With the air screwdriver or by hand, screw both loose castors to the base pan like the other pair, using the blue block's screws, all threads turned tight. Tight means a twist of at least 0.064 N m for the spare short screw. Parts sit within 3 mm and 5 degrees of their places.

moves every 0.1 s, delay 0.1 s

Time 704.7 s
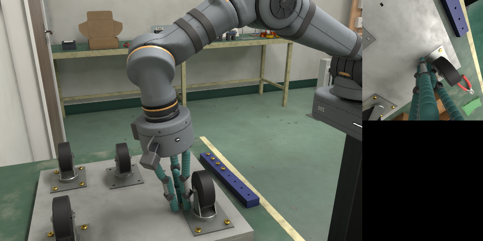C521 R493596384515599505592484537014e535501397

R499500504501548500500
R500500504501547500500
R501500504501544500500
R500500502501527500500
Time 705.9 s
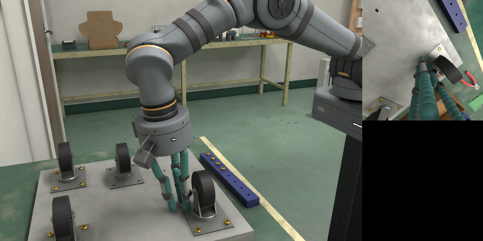C521 R493596384514599506593484534019e534502397

R500500500500491500481
hold
R500500500500502500500
R499500500500502500500
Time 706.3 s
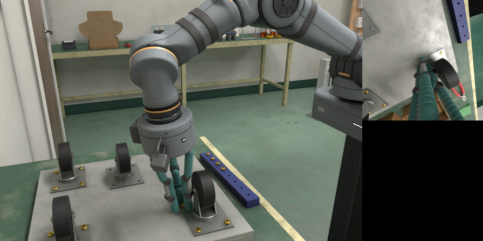C521 R493596384513599509581484557016e535501396

R499500500500502500500
hold
R499500500500505500500
R499500501500521500500
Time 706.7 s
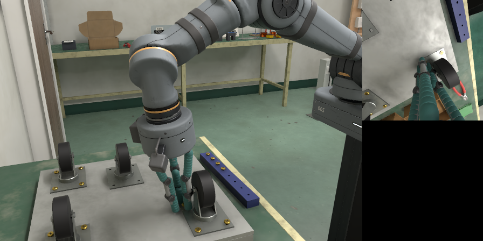C521 R493596384513599509582484555014e535501396

R498500503500538500500
R498500503500546500500
R499500504500548501500
R500500504501548501500
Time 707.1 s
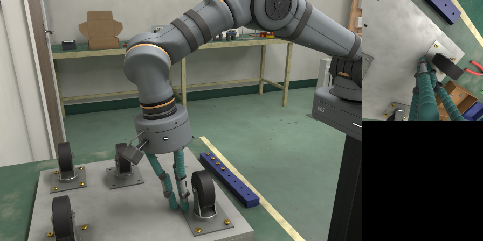C521 R493596385516599500599484502014e534502399

R500500504501544500500
R500500502501527499500
R500500501501509500510
R499500501501501500505
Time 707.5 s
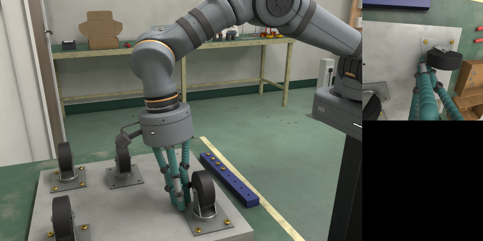C521 R493596386514599492587484454014e536501403

R499500501500500500500
hold
hold
hold
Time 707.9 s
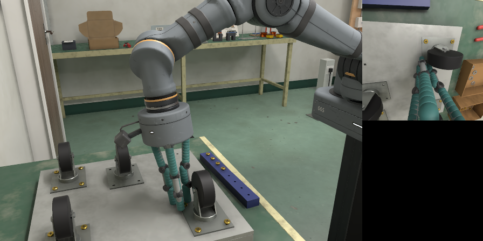C521 R493596386514599492587484453019e536501403

hold
R499500498500480500500
R498500496500459500500
R499500495500451500500e495506488
R501500496500451500500
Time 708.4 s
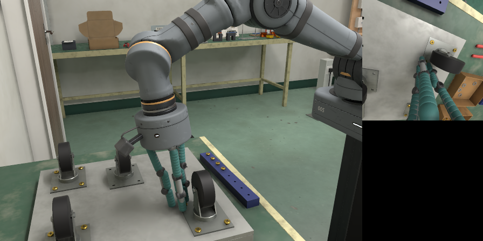C521 R492596385515599498598484491019e534501401

R503500495500451500500
R502500497500455500500
R501500498500472500500
R500500499500491500481
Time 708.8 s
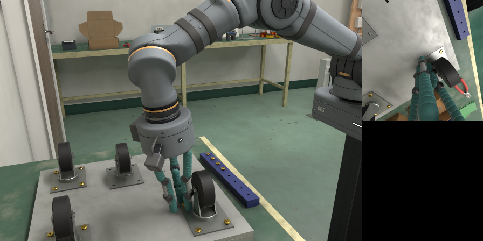C521 R493596384513599509582484555019e535501396

hold
R500501501500502500500
R500500500499503500500
hold
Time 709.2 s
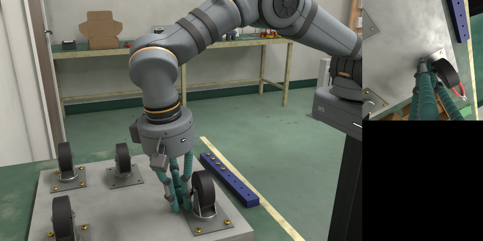C521 R493596384513599509581484557015e535501396

R500500500500502500500
R500500500500505500500
R499500502500521500500
R499500503500538500500
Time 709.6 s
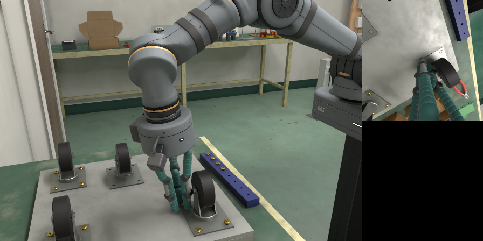C521 R493596384513599508583485553014e535501396

R499500504500546500500
R499500504501547500500
R500500504501547500500
R501500504501544500500
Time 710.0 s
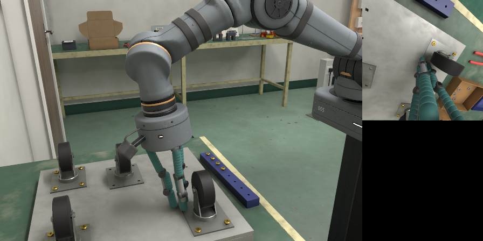C521 R493596385515599497598484485014e534502400

R501500502501527500500
R500500501501507499510
R499500499501484499505
R498500498500465500500
